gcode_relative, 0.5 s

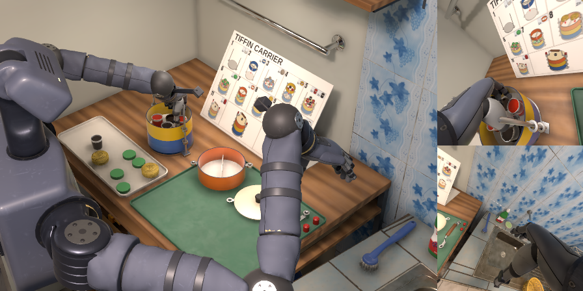R 570 -227 392, 0 0 -100, 100 0 0, 96, tips 15 -12 123, 21 106 124, 4 106 125, -13 107 122, -28 104 102. L 573 469 101, 2 2 -100, -66 -75 -3, 25, tips 15 -19 124, 15 -75 126, 6 -43 73, -10 -40 63, -22 -40 58. Base. Camera -93 -1064 1332, 36 69 -63, 88 -47 -1

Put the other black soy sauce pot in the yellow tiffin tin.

T2 G91 G1 X-85.9 Y9.2 Z34.5 A4.1 B3.0 C-11.6 S24.7
T2 M100 (ring) 0.0 0.0 2.2
T2 M100 (little) -0.2 -0.1 1.0
